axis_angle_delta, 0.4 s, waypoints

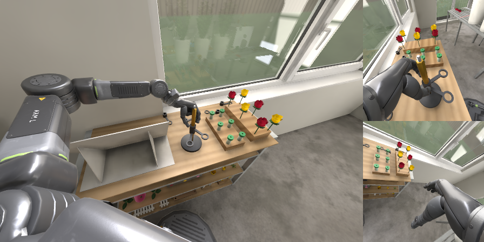R 313 -395 389, 0 0 -100, 100 0 0, 96, tips 15 -12 123, 21 106 124, 4 106 125, -13 107 122, -28 104 102. L 466 103 176, -27 -36 -89, -79 62 -1, 36, tips 15 -21 124, 24 -72 126, 6 -73 125, -10 -40 65, -22 -40 58. Base. Head 18 45. Camera 69 24 590, 67 22 -71, 32 -95 0

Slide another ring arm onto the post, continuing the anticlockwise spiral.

right position: 0.0 0.0 0.0; rotation: -0.79 -0.62 -0.02 0.1
left position: 0.0 0.0 8.8; thumb: 0.0 0.0 0.0; index: 0.0 0.0 0.0; middle: 0.0 -0.1 0.0; ring: 0.0 0.0 0.1; little: 0.1 0.0 0.1
base: 0.0 0.0 0.0
